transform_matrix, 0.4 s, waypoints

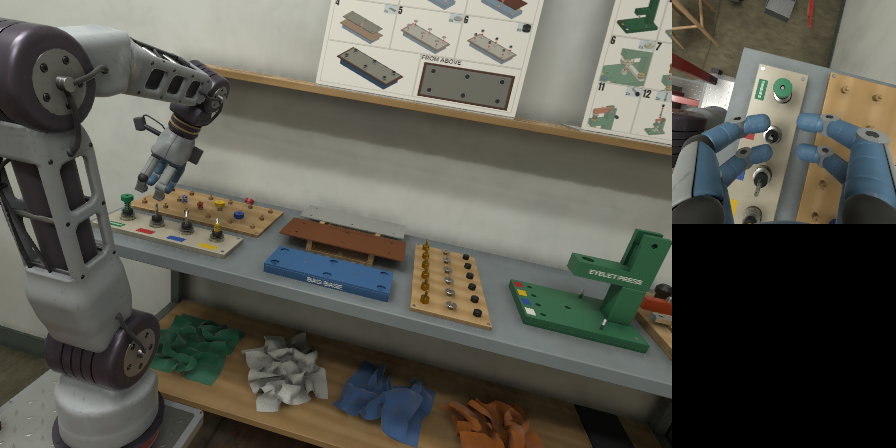R 558 95 70, -8 38 -92, 97 26 2, 25, tips 18 -21 131, 18 21 131, -18 21 130, -18 -21 130. Base. Camera -173 -417 379, 92 14 -36, 21 -97 15
matrix: -0.246 0.966 -0.078 0.558 0.887 0.257 0.383 0.095 0.390 0.024 -0.921 0.070; gripper: 0.025; thumb: 0.018 -0.021 0.131; index: 0.018 0.021 0.131; middle: -0.018 0.021 0.130; ring: -0.018 -0.021 0.130
base: 0.000 0.000 0.000

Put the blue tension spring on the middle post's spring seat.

matrix: 0.131 0.989 0.072 0.699 0.856 -0.150 0.494 0.128 0.500 -0.003 -0.866 0.045; thumb: 0.018 -0.020 0.131; middle: -0.018 0.021 0.131; ring: -0.018 -0.021 0.131
